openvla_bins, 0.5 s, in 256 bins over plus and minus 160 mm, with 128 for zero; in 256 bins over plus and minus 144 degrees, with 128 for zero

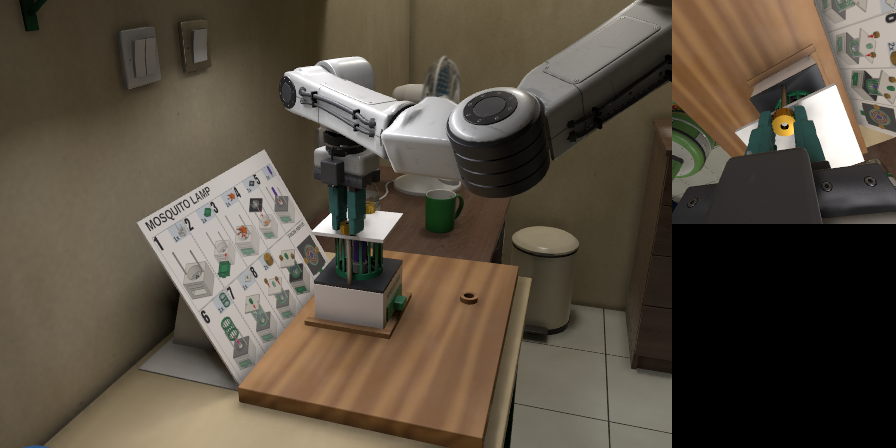R 19 -1 1023, 3 93 37, -79 -21 58, 23. Base. Camera 1359, -3 -93 -37

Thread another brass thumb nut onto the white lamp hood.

128 128 128 130 179 149 39 128 128 128
